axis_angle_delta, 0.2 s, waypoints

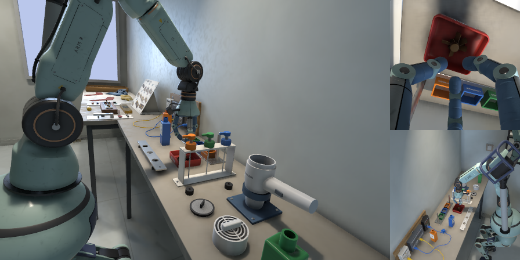R 372 81 106, 1 -1 -100, 17 99 0, 25, tips 0 -20 147, 18 10 146, -18 11 146. Base. Camera 61 -588 351, 44 85 -28, 89 -44 8

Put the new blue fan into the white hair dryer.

position: 0.3 4.1 7.9; rotation: -0.01 0.59 -0.80 0.7; gripper: 2.5; thumb: 0.0 0.0 0.0; index: 0.0 0.0 0.0; middle: 0.0 0.0 0.0
base: 0.0 0.0 0.0
